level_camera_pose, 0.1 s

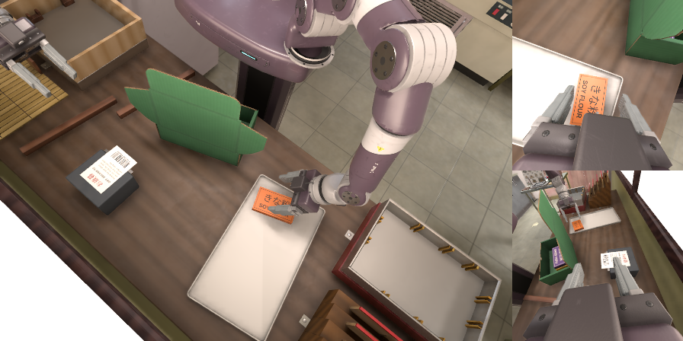R -353 540 432, 72 48 -50, -57 0 -82, 56. L 161 720 267, -55 81 19, 33 -1 95, 84. Base. Camera 795, 12 90 42, 99 -13 0
R412635358572548450443500418056 L540680317445581519533499595084 B500500500

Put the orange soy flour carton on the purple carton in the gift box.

R412635358572548450444500417056 L540681314445582518532500595084
